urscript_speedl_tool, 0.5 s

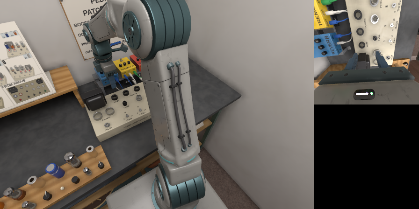R -210 465 534, 0 100 1, 51 1 -86, 54. Base. Head -30 50. Camera 666, 0 76 65, 100 0 0

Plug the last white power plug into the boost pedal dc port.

speedl(in_tool([0.236, 0.062, 0.017, 0.00, 0.00, 0.00]), a=5)
rq_move(179)
set_base([0.000, 0.000, 0.000])
set_head([0.00, 0.00])
